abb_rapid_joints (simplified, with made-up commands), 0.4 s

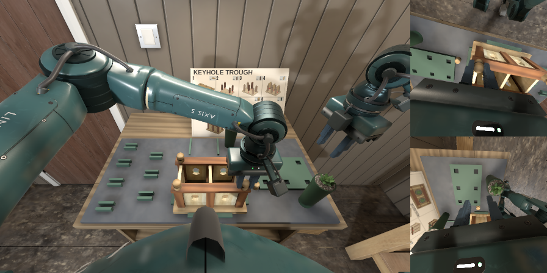R joints 97 71 -91 114 -85 94 -62, 399 -325 230, 0 0 -100, -97 -26 0, 37. L joints 98 -4 -103 96 -84 76 99, 332 -106 160, 0 0 -100, 0 100 0, 21. Torso joints 445. Base. Head 0 45. Camera 111 0 555, 71 0 -71, 0 -100 0
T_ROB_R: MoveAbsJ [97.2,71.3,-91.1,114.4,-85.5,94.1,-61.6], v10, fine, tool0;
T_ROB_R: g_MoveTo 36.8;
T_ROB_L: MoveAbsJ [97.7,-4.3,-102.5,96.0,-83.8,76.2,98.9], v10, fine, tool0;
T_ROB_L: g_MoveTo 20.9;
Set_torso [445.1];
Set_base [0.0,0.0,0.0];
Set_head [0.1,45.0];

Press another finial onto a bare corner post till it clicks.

T_ROB_L: MoveAbsJ [97.5,-4.2,-102.8,96.1,-84.0,76.0,99.0], v10, fine, tool0;
T_ROB_L: g_MoveTo 38.9;
Set_base [-0.2,0.2,0.0];
